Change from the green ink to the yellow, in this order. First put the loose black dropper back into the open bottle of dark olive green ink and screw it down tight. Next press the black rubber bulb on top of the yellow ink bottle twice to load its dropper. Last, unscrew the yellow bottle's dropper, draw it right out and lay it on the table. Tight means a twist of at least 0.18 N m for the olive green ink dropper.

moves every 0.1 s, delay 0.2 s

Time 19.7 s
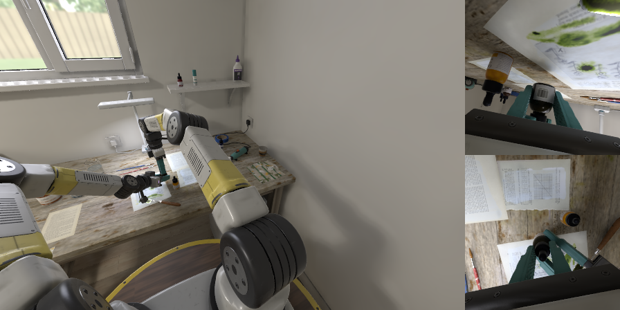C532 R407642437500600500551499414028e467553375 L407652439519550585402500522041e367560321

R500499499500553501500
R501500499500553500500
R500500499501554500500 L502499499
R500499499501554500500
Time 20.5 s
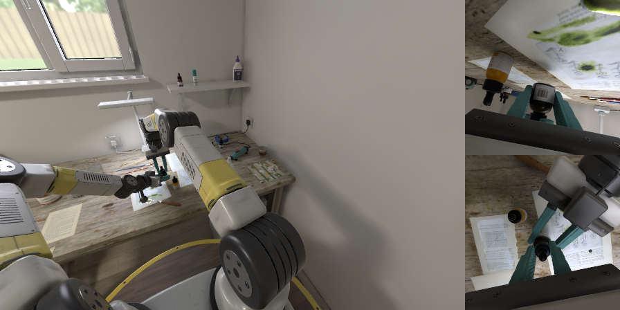C532 R406644436500600499411500455028e461553371 L406654438519550584402501522041e366562320

R501499500501553500500
R501499500500553500500
R501500500500554500500
R501500499500554500500
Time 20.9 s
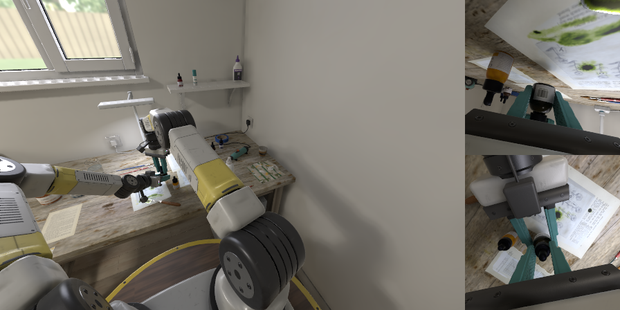C532 R406644436500600500406500534028e458552368 L406654438519550584402501522041e366562320

R501499499500554499500
R501499499500553499500
R502499499500553500500
R502499499500554500500
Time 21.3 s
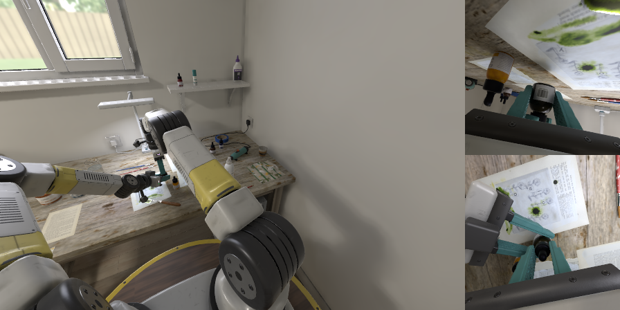C532 R407642437500600500460500592028e457551367 L408652439519551584402501522041e368559321

R501499499500554500500
R501500499500553500500
R501500499500539500500
R502499499500518500500
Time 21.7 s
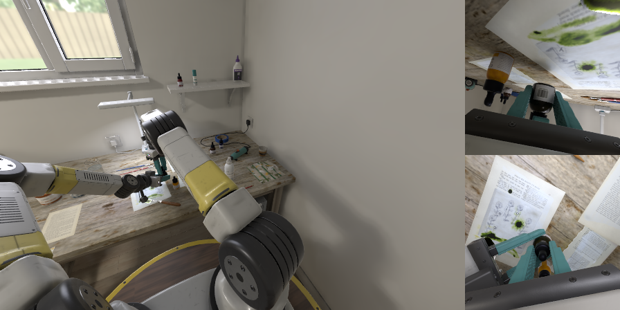C532 R406644436500600500540500592028e452553364 L406654438519550584402500522041e366561320

hold
hold
hold
R501499499500499500509
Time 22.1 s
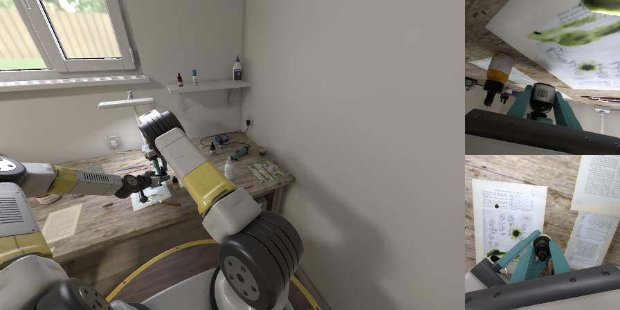C532 R406644436500600500562500578028e451553363 L406654438519550584402500522041e366561320

hold
hold
hold
hold
